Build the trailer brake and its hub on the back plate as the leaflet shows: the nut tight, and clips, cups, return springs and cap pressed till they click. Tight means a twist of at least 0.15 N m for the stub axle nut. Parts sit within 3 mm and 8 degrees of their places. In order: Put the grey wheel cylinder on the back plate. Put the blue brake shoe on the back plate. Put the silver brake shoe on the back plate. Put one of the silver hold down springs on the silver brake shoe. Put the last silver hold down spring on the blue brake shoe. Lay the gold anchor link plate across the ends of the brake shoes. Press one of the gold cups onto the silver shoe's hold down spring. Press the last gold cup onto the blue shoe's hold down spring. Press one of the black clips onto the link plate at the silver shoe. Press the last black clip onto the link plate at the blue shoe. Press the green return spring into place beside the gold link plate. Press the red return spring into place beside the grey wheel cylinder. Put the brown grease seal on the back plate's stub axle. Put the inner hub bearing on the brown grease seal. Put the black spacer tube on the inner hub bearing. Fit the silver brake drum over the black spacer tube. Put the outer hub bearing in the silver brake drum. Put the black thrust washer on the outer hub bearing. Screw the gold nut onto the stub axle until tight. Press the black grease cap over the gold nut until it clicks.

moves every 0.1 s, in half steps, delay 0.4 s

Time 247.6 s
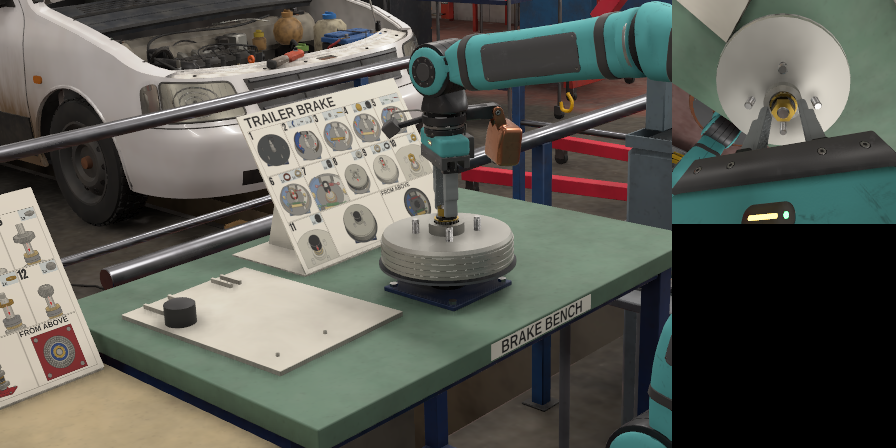C517 R540631681500600499459501591038

R502498499500352500500
R502498500500352502500
R502498498500352502500
R502498498500352502500
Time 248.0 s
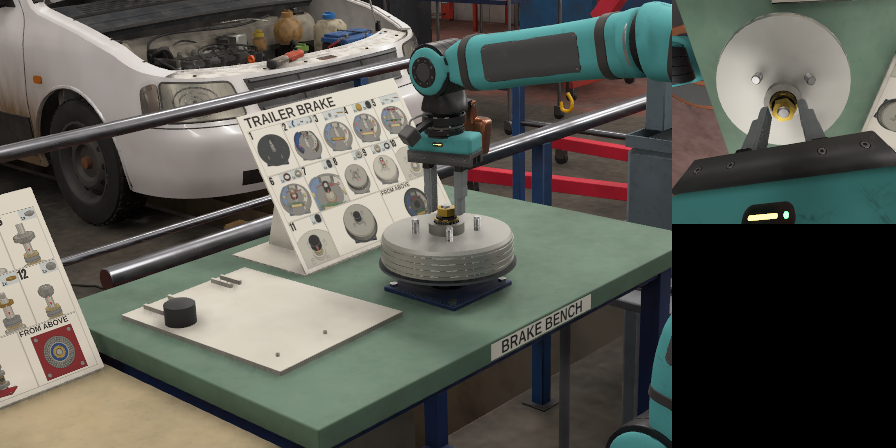C517 R540631681500600500406500533038

R501498498500352500500
R501498498500350500500
R501498499500350500500
R502498499500350500500
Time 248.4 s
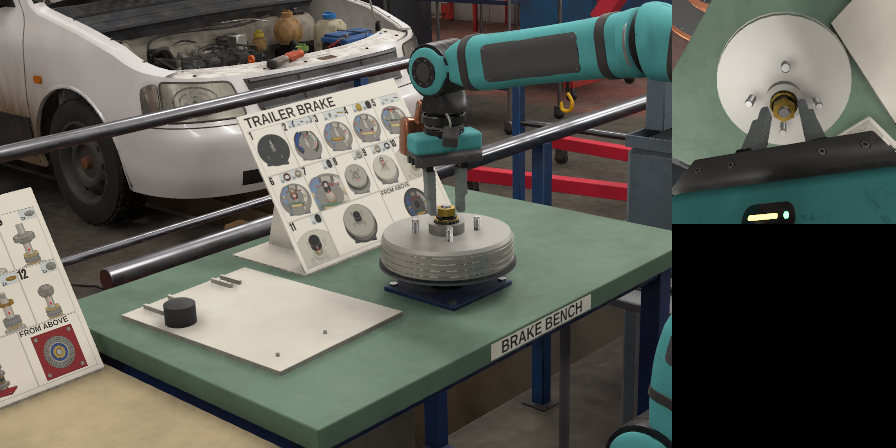C517 R540631681500600500410500455038

R502498499500352500500
R502498500500352500500
R502498500500352500500
R502498500500352500500
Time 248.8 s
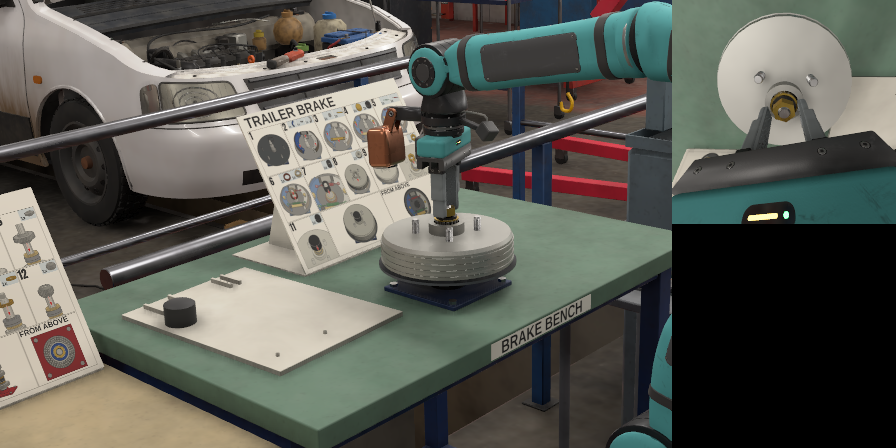C517 R540631680500600500461500408038

R501498498500352500500
R501498498498350499500
R501498499499350499500
R502498499500374500500
